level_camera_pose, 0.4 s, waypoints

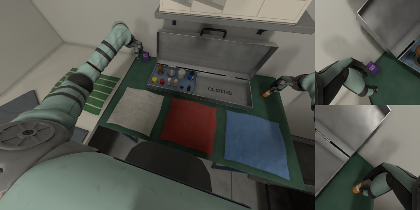R 572 463 323, 0 100 0, 48 0 88, 16, tips 13 25 105, 17 54 106, 3 54 105. L -130 432 592, 0 100 0, -29 0 -96, 36, tips 13 -15 105, 18 -63 105, 3 -64 105. Base. Head 17 54. Camera 541, -4 88 47, 100 4 0
R643616331500600500548500588016t500500500i500500500m500500500 L467608398500600500471500404036t500500500i500500500m500500500 B500500500 E500500

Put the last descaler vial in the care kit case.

R629609333500600500545500589002t501509498i500495499m500497499 E499500
